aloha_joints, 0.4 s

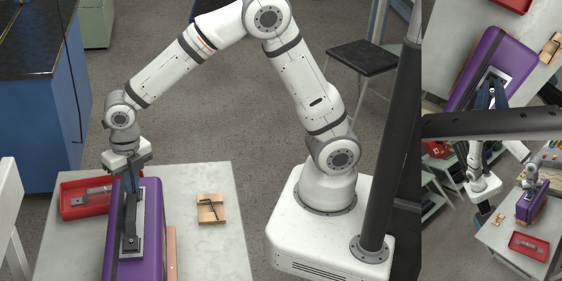R joints -30 22 107 0 50 -124, 489 247 973, -1 0 -100, -44 -90 0, 9. Torso joints 479. Base. Camera -68 1035 1793, 32 -74 -59, -92 -39 -2
[-0.521, 0.392, 1.876, 0.005, 0.878, -2.164, 0.08, 0.479, 0.000, 0.000, 0.000]

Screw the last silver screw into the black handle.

[-0.518, 0.378, 1.899, 0.007, 0.864, -1.237, 0.00, 0.479, 0.000, 0.000, -0.001]
